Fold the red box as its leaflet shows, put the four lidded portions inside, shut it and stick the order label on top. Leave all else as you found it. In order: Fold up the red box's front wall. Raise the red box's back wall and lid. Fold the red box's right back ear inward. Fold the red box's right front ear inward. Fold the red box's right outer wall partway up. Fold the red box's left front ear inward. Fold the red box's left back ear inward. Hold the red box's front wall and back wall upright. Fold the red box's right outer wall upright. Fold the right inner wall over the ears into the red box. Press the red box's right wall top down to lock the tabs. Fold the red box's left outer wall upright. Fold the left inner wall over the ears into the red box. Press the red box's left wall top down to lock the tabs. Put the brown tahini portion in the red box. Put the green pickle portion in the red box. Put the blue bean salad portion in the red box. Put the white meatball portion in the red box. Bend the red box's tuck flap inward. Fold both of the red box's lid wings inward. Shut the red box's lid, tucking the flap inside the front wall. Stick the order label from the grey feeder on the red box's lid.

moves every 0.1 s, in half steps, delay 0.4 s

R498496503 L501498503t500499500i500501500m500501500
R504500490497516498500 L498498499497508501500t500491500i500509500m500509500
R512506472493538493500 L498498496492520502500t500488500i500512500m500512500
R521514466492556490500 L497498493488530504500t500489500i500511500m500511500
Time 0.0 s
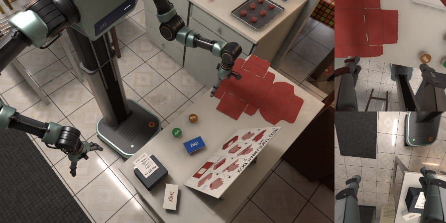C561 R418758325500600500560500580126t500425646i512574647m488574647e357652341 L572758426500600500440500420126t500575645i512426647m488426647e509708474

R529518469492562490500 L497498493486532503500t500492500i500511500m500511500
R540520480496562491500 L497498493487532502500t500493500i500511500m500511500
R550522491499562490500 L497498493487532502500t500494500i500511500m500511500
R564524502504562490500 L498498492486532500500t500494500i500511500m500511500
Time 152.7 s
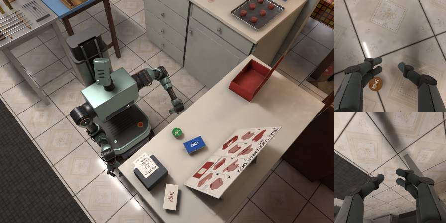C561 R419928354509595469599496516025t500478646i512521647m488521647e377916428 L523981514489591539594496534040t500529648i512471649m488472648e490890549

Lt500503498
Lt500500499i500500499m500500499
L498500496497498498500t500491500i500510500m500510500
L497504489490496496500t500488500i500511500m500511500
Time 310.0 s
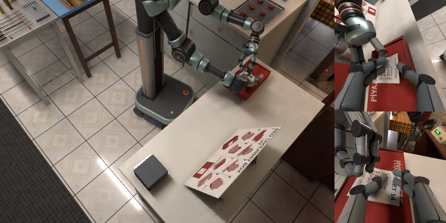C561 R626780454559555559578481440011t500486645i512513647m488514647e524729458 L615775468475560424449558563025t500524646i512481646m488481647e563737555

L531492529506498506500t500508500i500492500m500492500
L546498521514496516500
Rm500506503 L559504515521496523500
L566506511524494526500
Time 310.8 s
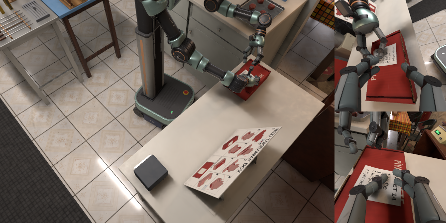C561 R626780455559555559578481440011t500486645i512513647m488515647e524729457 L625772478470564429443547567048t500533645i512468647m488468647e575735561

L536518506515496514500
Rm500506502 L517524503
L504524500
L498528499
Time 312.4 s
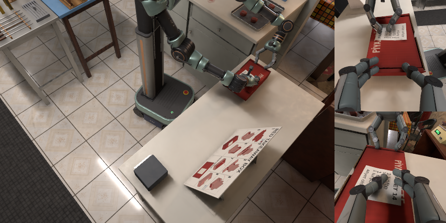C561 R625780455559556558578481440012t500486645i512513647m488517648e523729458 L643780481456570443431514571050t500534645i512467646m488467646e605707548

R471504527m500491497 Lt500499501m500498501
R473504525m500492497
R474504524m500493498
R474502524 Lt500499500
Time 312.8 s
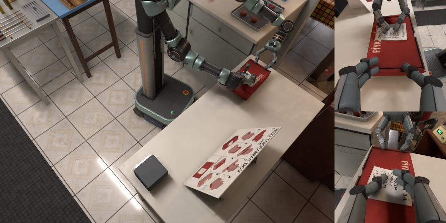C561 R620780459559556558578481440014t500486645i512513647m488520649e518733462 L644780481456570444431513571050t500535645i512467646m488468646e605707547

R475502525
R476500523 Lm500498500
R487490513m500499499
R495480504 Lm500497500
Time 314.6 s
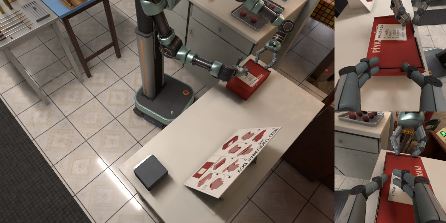C561 R611775467558556559578482440010t500486645i512513647m488513646e509738472 L644780481456570444431513571050t500534646i512467646m488467647e605707547

hold
L500500500
Lm500498500
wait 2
L496496502m500499500
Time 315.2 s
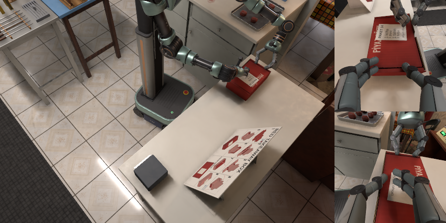C561 R612776467558556559578483440010t500486645i512513647m488513646e509738472 L644780480456570444431513571051t500534646i512467646m488466647e605707547

hold
Lm500501500
Lm500502500
Rt500495500i500505500m500506500 L494498501t500504500i500496500m500498500
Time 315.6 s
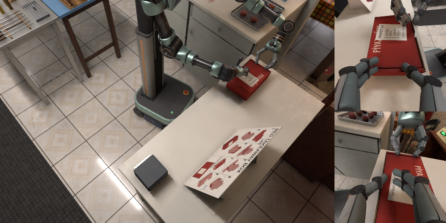C561 R612776467558556559578482440010t500486645i512513647m488513646e508738472 L644780481456570444431513571051t500534646i512467646m488465647e605708548

Rt500490500i500510500m500510500 L493506503t500505500
R497494501 L493508503
R497480498 L496498507501498498500t500505500m500498499
R491468492 L496486510t500506500
R475464480 L497472520
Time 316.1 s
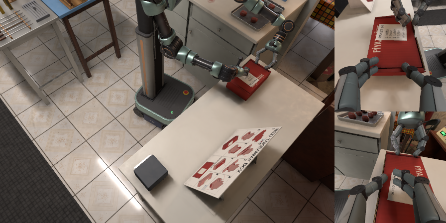C561 R612776467558556559578483440012t500485645i512514647m488514646e508738472 L644780481456570444431513571051t500534646i512466646m488465647e604709548

R457464466 L496458528t500502500
R439466450 L492454540t500499500
R426468437 L492448551t500498500
R424470434 L490446562
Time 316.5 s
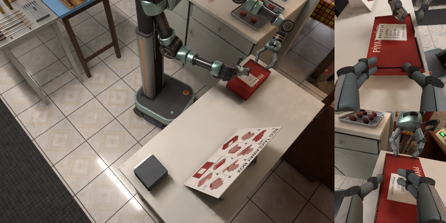C561 R611772466558556559578482440029t500476645i512523647m488522646e508738472 L644780481457571444430513570058t500538645i512463646m488463646e602711549

R425470432 L490446569
R427470436 L489446571m500501500
R433472444 L491450563
R460482466 L495470539
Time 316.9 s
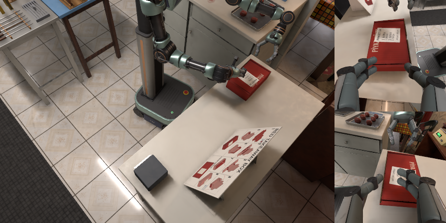C561 R600765457558557558578482440030t500476645i512523647m488523646e498740464 L644771489457571444430514570059t500539645i512463646m488462646e597720557

R484494488 L498488515
hold
hold
hold
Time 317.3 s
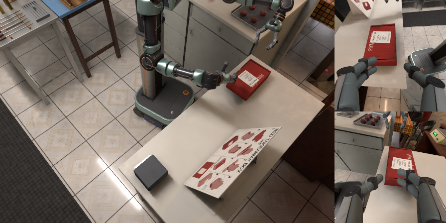C561 R585759443558557559578482440030t500476645i512523647m488523646e482737448 L642760503458571444430514570058t500539645i512463646m488463646e595725570

hold
R495496504 L494498501
R495496504 L494498501
hold
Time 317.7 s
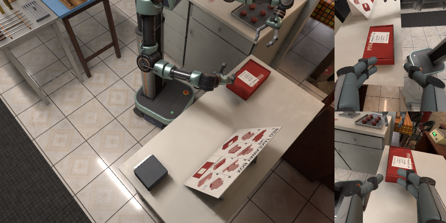C561 R583759441558556559578483440030t500476645i512523647m488523646e481736446 L642759504457571444430513570058t500539645i512463646m488463646e595725571

hold
hold
hold
hold
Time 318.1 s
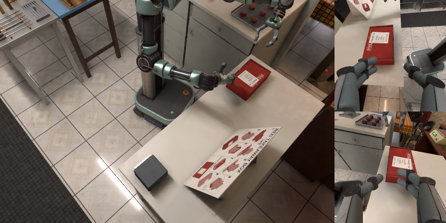C561 R583759442558556559578482440030t500476645i512523647m488523646e480736446 L641758504457571444430514570058t500539645i512463646m488463646e595725572

hold
hold
hold
hold
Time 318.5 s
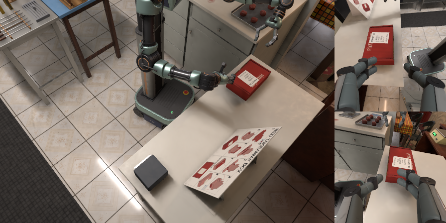C561 R583759442558556559578483440030t500476645i512523647m488523646e480736446 L641759504457571444430513570058t500539645i512463646m488463646e595725572

hold
hold
hold
hold
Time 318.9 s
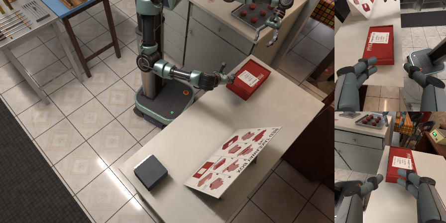C561 R583759442558556559578483440030t500476645i512523647m488523646e480736446 L641758504457571444430514570058t500539645i512463646m488463646e595725571

done
